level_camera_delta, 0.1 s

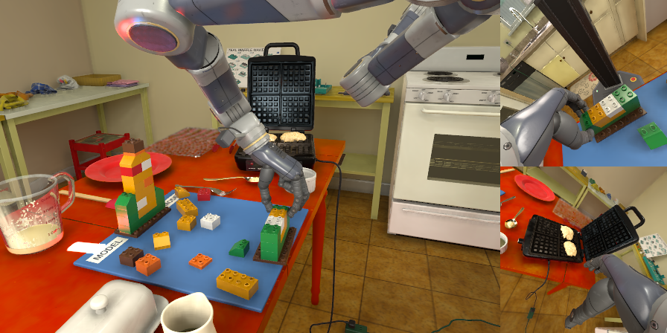R 356 175 1102, 0 100 0, -78 0 62, 96, tips 15 -12 123, 21 106 124, 4 106 125, -13 107 122, -28 104 102. L 58 345 662, -1 100 0, -96 -1 30, 30, tips 15 -22 124, 24 -68 125, 5 -67 125, -10 -43 56, -22 -42 51. Base. Camera 414, -1 35 94, 100 2 0

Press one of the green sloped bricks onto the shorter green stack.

R500500500t500500500 L500497500500500500512t500507499i500492500m500492500r500501502l500501501 B500500500
